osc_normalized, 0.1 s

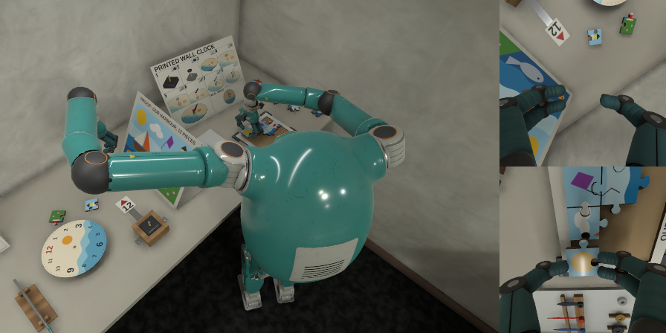R 465 73 35, 1 2 -100, -79 -61 -2, 37, tips 0 -27 130, 12 27 131, -12 27 131. L 285 637 222, 9 14 -99, 8 99 14, 45, tips 0 32 130, 12 -31 131, -12 -31 131. Base. Camera -486 329 1077, 58 -17 -80, -20 -98 7

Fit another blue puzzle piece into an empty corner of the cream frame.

[0.000, 0.000, 0.000, 0.000, 0.000, 0.000, 0.64, 0.000, 0.000, 0.000, 0.000, 0.000, 0.000, 0.000, 0.000, 0.000, -0.088, 0.083, -0.145, -0.041, 0.021, 0.062, 0.28, 0.000, 0.000, 0.000, 0.000, 0.000, 0.000, 0.000, 0.000, 0.000, 0.000, 0.000, 0.000]
